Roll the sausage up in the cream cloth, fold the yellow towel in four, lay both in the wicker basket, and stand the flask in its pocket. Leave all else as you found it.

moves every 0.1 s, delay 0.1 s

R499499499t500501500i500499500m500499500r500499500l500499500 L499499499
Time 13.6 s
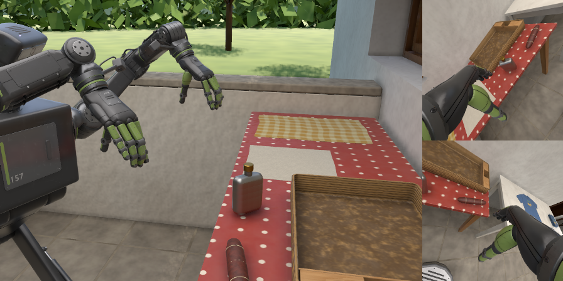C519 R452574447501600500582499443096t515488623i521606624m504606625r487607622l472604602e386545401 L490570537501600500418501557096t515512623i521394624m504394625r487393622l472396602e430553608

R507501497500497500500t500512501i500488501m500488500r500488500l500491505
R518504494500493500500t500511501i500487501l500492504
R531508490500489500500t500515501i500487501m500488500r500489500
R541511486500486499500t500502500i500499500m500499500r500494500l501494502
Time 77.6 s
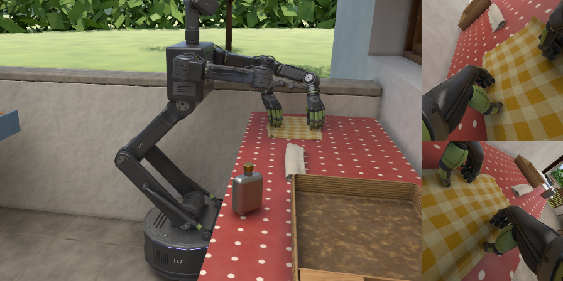C519 R577635700501600498535498406049t515513625i521577625m504577626r487578621l473580609e551573653 L619635693500600498500502600051t514488624i521422625m504422625r488422622l473419610e572579773

R498505494t500500499i500495500m500494500l500495500e501492502 L498505496t501495500i500505500m500505500r500506500l500503500
R499504494i500495500m500494500r500495500l500495500e500495500 L498505496t501495500i500505500m500505500r500506500l500503500
R498504494i500495500m500494499r500496500l500495500e500496500 L498505497t501500500i500505500m500504500r500506500l500503500
R498504495i500495500m500494500r500496500l500495500e500494501 L498505496i500504500m500504500r500506500l500503500
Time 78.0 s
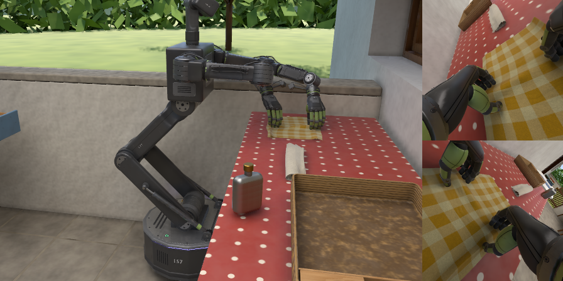C519 R576635699501600498535498406044t515512624i521572625m504570626r487573621l473574609e552569653 L618635692500600497500503600044t514486624i521427625m504428625r488429622l473422610e572579772

R497504495i500495500m500495500r500496500l500495500e501491503 L497505496i500504500m500504500r500506500l500504500
R498504495t499503501i500495500m500495500r500496500l500495500e501491503 L497505497i500504500m500504500r500506500
R497504495i500495500m500495500r500496500l500495500e501494501 L497505497i500504500m500504500r500506500l500504500
R498504495i500495500m500495500r500496500l500495500e500493502 L498505496i500504500m500504500r500506500l500504500
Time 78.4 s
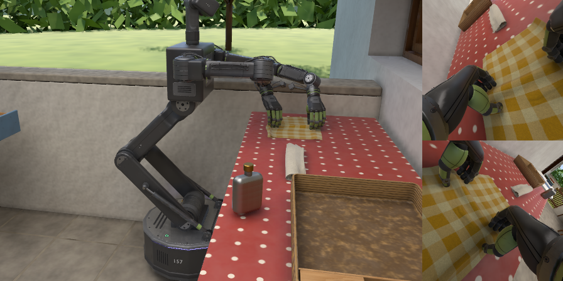C519 R576635698501600498535498406040t516510624i521566625m504564625r487568621l473568609e552565652 L618635690500600497500503600041t514489624i521433625m504433625r488436622l473427610e572579771

R498504495i500495500m500495500r500496500l500495500e500494501 L498505496i500504500m500504500r500506499l500504500
R497504495i500495500m500494500r500496500l500495500e500498501 L497505497i500503501m500504501r500506499l500505500
R497504495i500494500m500494500r500496500l500495500 L497504497i500503501m500504501r500506500l500505500
R497504495i500494500m500494500r500496500l500495500 L497504497i500504500m500504500l500506500
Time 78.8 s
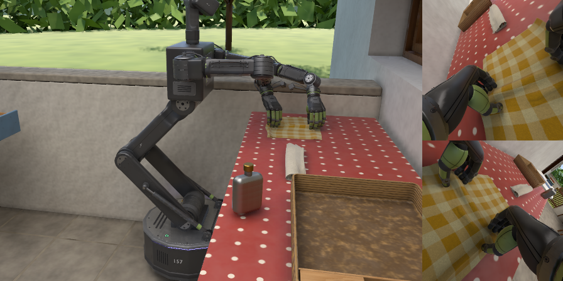C519 R576635697501600498535498406036t516508625i521560626m504558626r487563621l472562609e552562652 L618635689500600497500503600037t514490624i521438625m504438625r488443621l472431610e572579770

R497504495i500494500m500494500r500496500l500495500 L498504497i500505500m500505500r500505500l500506500
R497504495i500494500m500494500r500496500l500495500 L498504497i500505500m500504500r500506500l500506500
R497504495499500500500i500494499m500494499r500496500l500495500 L498504497m500504500l500506500
R497504495t500508500i500495499m500497499r500494500l500494500 L498503497i500504500m500504500r500504500l500506500
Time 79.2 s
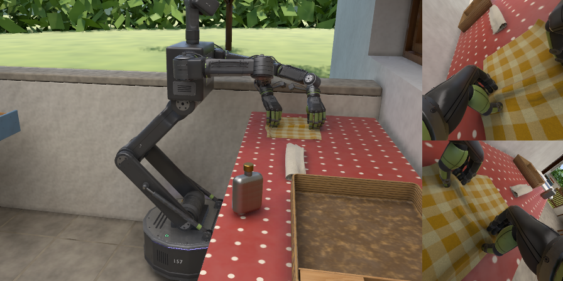C519 R576635695501600498535498406028t515509625i521553626m504551626r487558621l472556609e552562651 L618635688500600497500503600029t514489624i521445625m504445625r488449622l472439610e572579769

R497503496t500515499i500496499m500497499r500490500l500495500 L498503497i500504500m500504500l500506500
R498503496t500522498i499494498m500497499 Li500504500m500504500l500506500
R499502497t501525496i499491496m500495498 L498502499i500504500m500504501l501506499
Rt501520496i499491496m501495498 Li500503499m500504500l501505499
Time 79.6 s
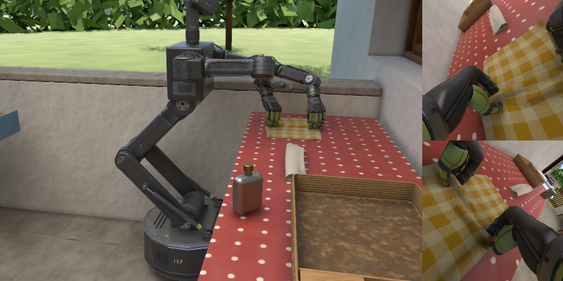C519 R575635694501600499535498406013t515519624i521547624m504547625r487549622l472550609e551562650 L618635687500600497500503600024t515488624i521450625m504450625r488453622l472446610e572579768

Rt501514497i499494497 Lt501486499m500500499
Lt501478498i500504498m500501499
Lt501474496i499505498m500502499
Rt500512497 L499502500t501479496i499504498m500504499
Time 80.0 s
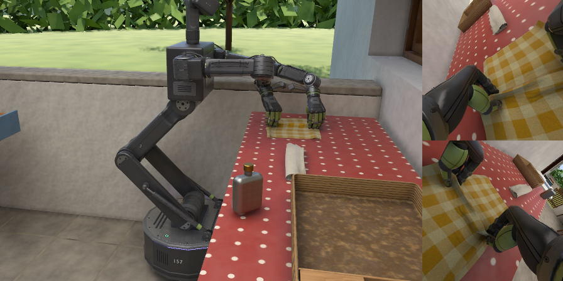C519 R575635694501600498535498406001t516529623i520545624m505545624r487547621l472549609e551562650 L617635687500600497500503600011t515480624i520457623m504452624r488453622l473451609e572579769

R498500499 L499500500t501483496m501505499
R498497499 L499497500i500505498
R499490499e500491502 L500490500
R499481500e499479503 L499481500t500485496
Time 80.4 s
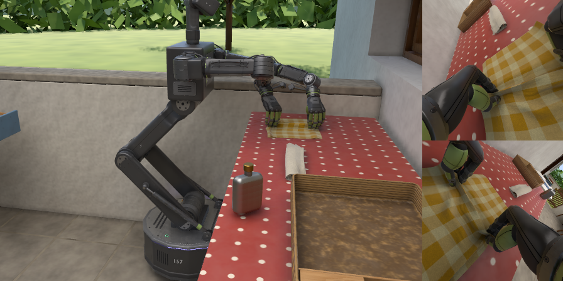C519 R575635694501600497535497406001t516529623i520546624m505545624r487547621l472549609e551562650 L617635687500600497500503600002t516472624i520455624m505455624r488453622l473451609e572579769

R498474500e497472501 L498473500t500485496
R498470500e495467502 L498470500
R499470500e495470502 L499470500t500485496
R499474500e496479500 L499473499
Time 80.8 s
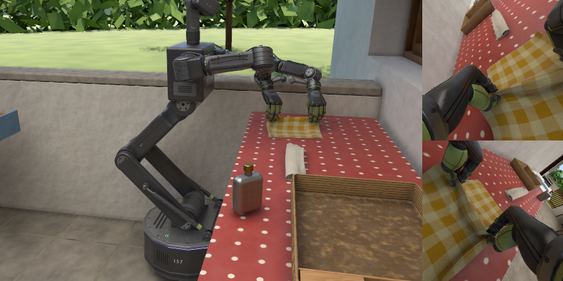C519 R575625694501600497535497406001t516529623i520546624m505545624r487547621l472549609e550551651 L617626687500600497500503600001t516471624i521455624m505455624r488453622l473451609e573574770

R499483500 L500483499
hold
L499498500
R499499499
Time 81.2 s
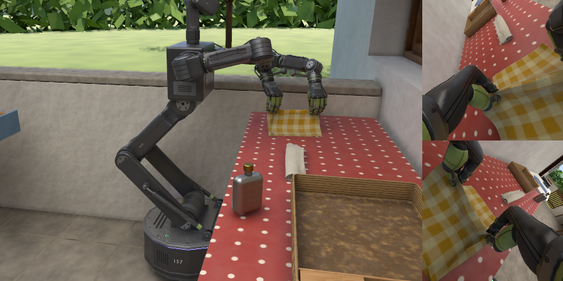C519 R575618694501600497535497406001t516530623i520546624m505545624r487547621l472549609e549544651 L617618686500600497500503600001t516471624i521455624m505455624r488453622l473451609e573570770

hold
hold
R499499500
R499495500 L499495500
R500484498501499500500 L500484501501498500500
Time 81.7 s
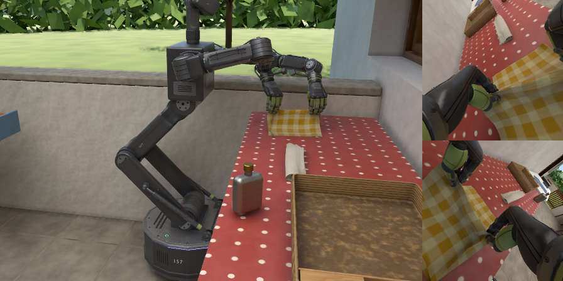C519 R575618694501600497535497406001t516530623i520546624m505545624r487547621l472549609e549544651 L617618687500600497500503600001t516471624i521455624m505455624r488453622l473451609e573570771

R501472495501497500500e491475494 L501471503501497500500
R502460493501495500500e486465491 L502460506501496500500
R502454491501492501500e484468486 L502454509501493500500
R504457488500488500500 L503456512500488500500
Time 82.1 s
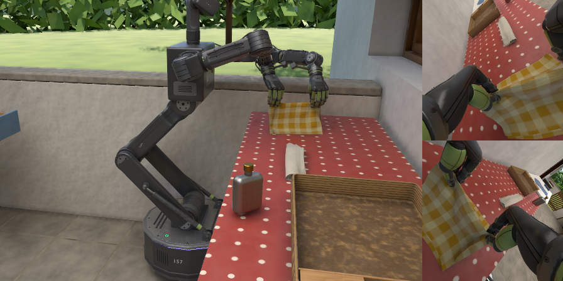C519 R576607692501600498539498408001t516530623i520546624m505545624r487547621l472549609e545535648 L618608688500600498496502600001t516471624i521455624m505455624r488453622l473451609e573564772

R507462485499484499500 L504462514499484500500
R510465484498482499500 L504466516498482500500e495477521
R511468484498481499500 L504468517498482499500t500485496
R511472485499481499500 L501472516498482499500
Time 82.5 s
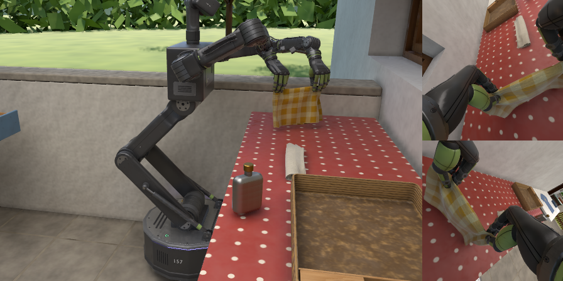C519 R579590686502600497558497418001t516530623i520546624m505545624r487547621l472549609e538526639 L620591694501600497474503597001t516471624i521455624m505455624r488453622l473451609e572554779

R512476485499482498500 L499476515499482499500
R513478485499482498500 L499478515499482499500
R515480485498482498500 L498479515498482499500
R516482486499481498500 L497482514498482499500
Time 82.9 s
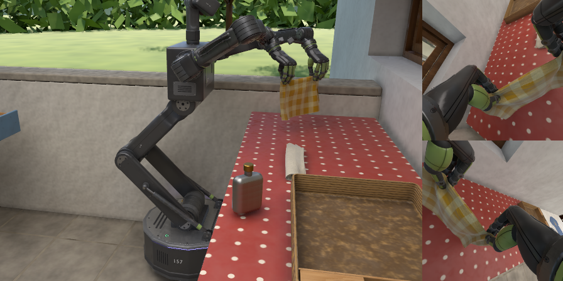C519 R585580680505600496578494437000t516530623i520546624m505544624r487547621l472549609e532523628 L621580701504600495450506586001t516471624i521455624m505455625r488453622l473451609e569546788

R517484488499481498500e492510478 L496484512499482499500
R518486489499482498500t500511497 L494485511499482499500e491482509
R519488489499482498500 L493486511499482499500e490482509
R519488490500481498500 L493488510499482498500
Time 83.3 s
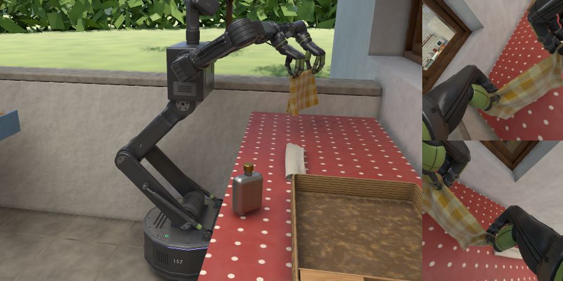C519 R593573675509600496592491461000t516530623i520546624m505544624r487547621l472549609e528526619 L620573706507600493429509569001t516471624i521455624m505455625r488453622l473451609e565539794

R520489491500481498500 L492490508499482498500
R521491492500482498500 L492490507499483499500
R519493494500484498500 L492491506500484499500
R515494495500487498500 L493494505500487499500
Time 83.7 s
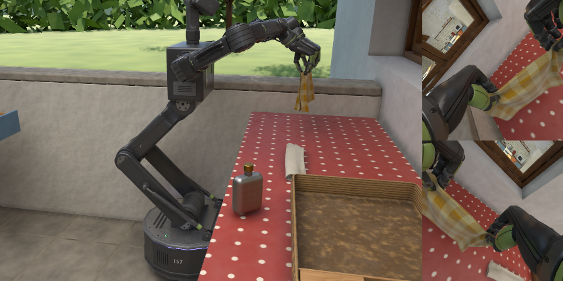C519 R602568671512599499599488488000t516530623i520546624m505544624r487547621l472549609e526530613 L617569710511599494413513548001t516471624i521455624m505455625r488453622l473451609e562533796

R510495496500491498500 L494495503500491499500
R505498498500495499500
L498498502500499500500
hold
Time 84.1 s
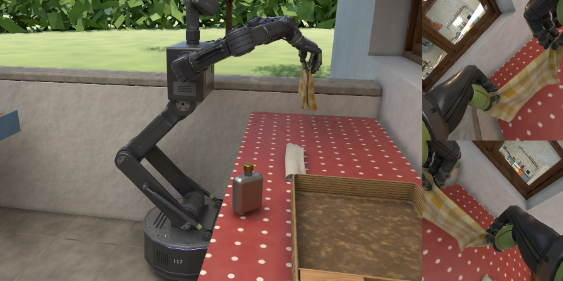C519 R607566670514599500599486502000t517530623i520546624m505544624r487547621l472549609e526533611 L615567711513599495408514535001t516471624i521455624m505455625r488453622l473451609e560530795

hold
hold
hold
hold
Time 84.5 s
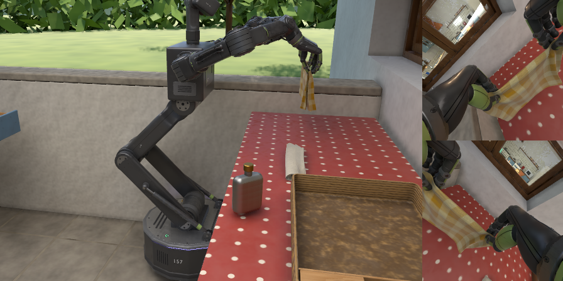C519 R608566670514599500599486503000t517530623i520546624m505544624r487547621l472549609e526533611 L615567712513599495407514535001t516471624i521455624m505455625r488453622l473451609e560530795

hold
hold
B500498500
B500495500
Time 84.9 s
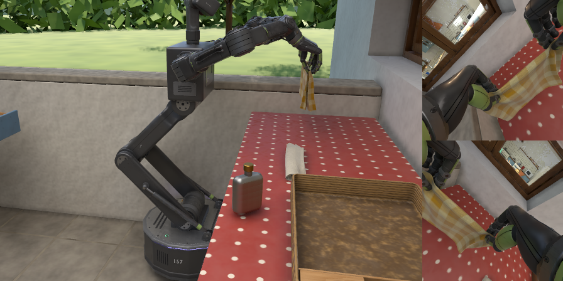C519 R608566670515599500599485503000t517530623i520546624m505544624r487547621l472549609e526533611 L615567712513599495407514535001t516471624i521455624m505455625r488453622l473451609e560530795

B501490500
B501485500
B501480500
B501476500
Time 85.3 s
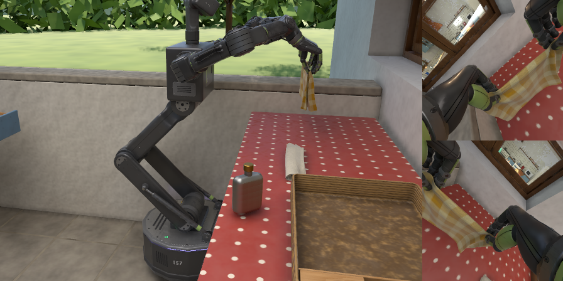C519 R607566667515599500599485503000t517530623i520546624m505544624r487547621l472549609e525533607 L615567708513599495407514535001t516471624i521455624m505455625r488453622l473451609e560530792

L499499499 B502472501
B502467501
B502463501
B502459500
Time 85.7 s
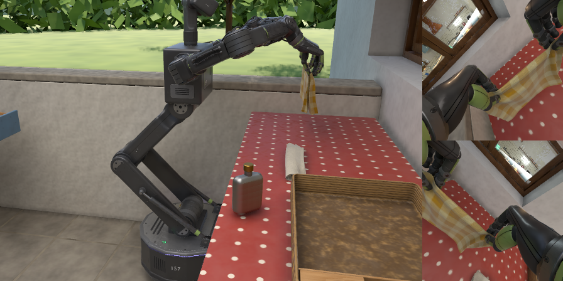C519 R606566655515599500599485503000t517530623i520546624m505544624r487547621l472549609e524533596 L613567697513599495407514535001t516471624i521455624m505455625r488453622l473451609e558530780

B503455500
B503451500
B503448501
B503446501
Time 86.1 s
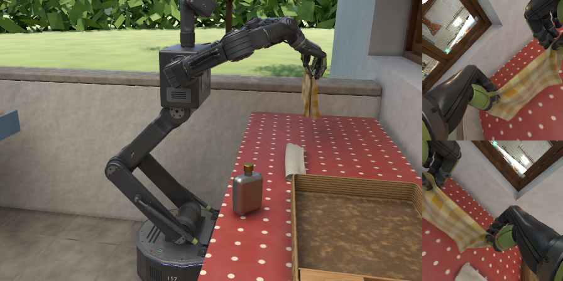C519 R603566636515599500599485503000t517530623i520546624m505544624r487547621l472549609e521533577 L611567678513599495407514535001t516471624i521455624m505455625r488453622l473451609e556530761

B503443501
R498499499 B503440500
B504437500
B504435501
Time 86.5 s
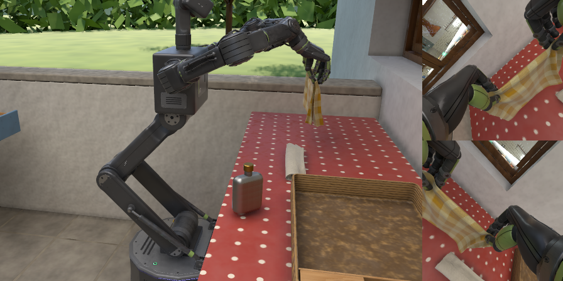C519 R600566612514599500599486503000t517530623i520546624m505544624r487547621l472549609e518533553 L608567654513599495407514534001t516471624i521455624m505455625r488453622l473451609e552530737

B504433501
B504432501
B504431501
B504430501
